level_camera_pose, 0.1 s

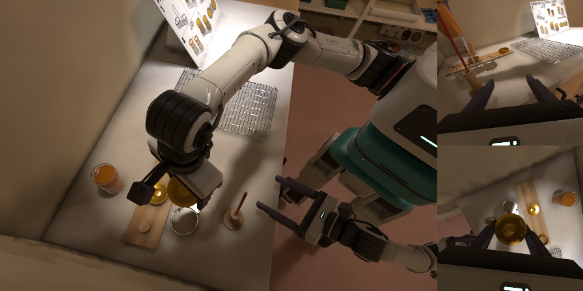R -47 486 153, -3 100 -1, -73 -2 69, 73. L 178 654 203, -72 37 58, 63 0 78, 92. Base. Camera 1621, 3 88 48, 100 -4 0
R488621288497600499427498569073 L544663301428537558563500578092 B500500500

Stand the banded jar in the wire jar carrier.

R488621288497600499427499569064
